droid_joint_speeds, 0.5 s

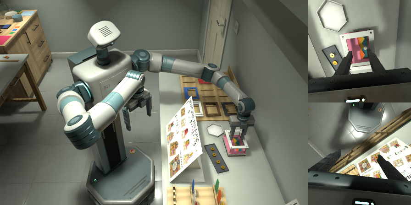R joints 113 22 -82 132 -64 88 -69, 359 -45 337, 0 0 -100, 0 100 0, 128. L joints 72 47 -70 76 76 -92 -17, 695 407 92, 0 0 -100, 70 72 0, 51. Torso joints 740. Base. Camera 1036 -586 1227, -54 52 -67, 71 71 -3

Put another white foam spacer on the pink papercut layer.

[0.00, 0.00, 0.00, 0.00, 0.00, 0.00, 0.00, 0.00, -0.02, -0.01, 0.00, -0.02, -0.01, 0.03, -0.01, 0.58, 0.000, 0.000, 0.000, 0.000]
